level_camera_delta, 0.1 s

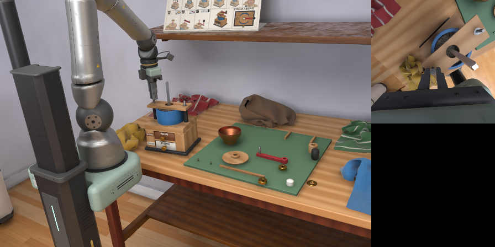R -163 436 1340, 1 100 0, 47 0 -88, 14. Base. Camera 649, -3 39 92, 100 8 0

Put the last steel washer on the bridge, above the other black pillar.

R500505500500500500497 B500500500
